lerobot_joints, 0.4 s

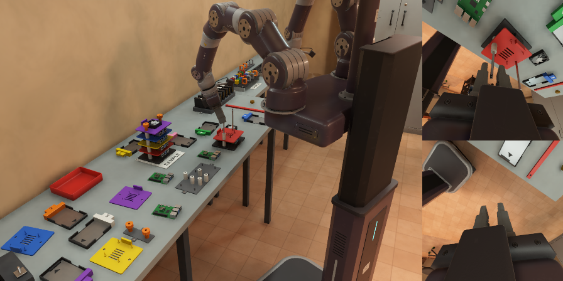R joints 18 20 33 103 0 24 -78, 391 -294 1067, 0 0 -100, 87 -50 0, 21. L joints -8 50 25 75 25 43 39, 460 67 988, -21 -26 -94, 78 -63 0, 21. Torso joints 884. Base. Camera -529 978 1604, 67 -57 -47, -66 -75 -4
{"right_j1.pos": 17.7, "right_j2.pos": 19.9, "right_j3.pos": 33.1, "right_j4.pos": 102.8, "right_j5.pos": 0.2, "right_j6.pos": 24.1, "right_j7.pos": -78.1, "right_grip.pos": 22, "left_j1.pos": -8.0, "left_j2.pos": 50.2, "left_j3.pos": 24.6, "left_j4.pos": 75.4, "left_j5.pos": 25.2, "left_j6.pos": 43.1, "left_j7.pos": 38.8, "left_grip.pos": 22, "t1.pos": 883.9, "forward.pos": 0.0, "left.pos": 0.0, "turn_left.pos": 0.0}

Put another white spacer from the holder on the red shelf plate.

{"right_j1.pos": 17.6, "right_j2.pos": 20.0, "right_j3.pos": 33.0, "right_j4.pos": 102.6, "right_j5.pos": 0.1, "right_j6.pos": 24.2, "right_j7.pos": -77.9, "right_grip.pos": 22, "left_j1.pos": -1.1, "left_j2.pos": 40.4, "left_j3.pos": 26.7, "left_j4.pos": 84.1, "left_j5.pos": 22.8, "left_j6.pos": 43.9, "left_j7.pos": 34.5, "left_grip.pos": 22, "t1.pos": 883.7, "forward.pos": 0.0, "left.pos": 0.0, "turn_left.pos": 0.0}
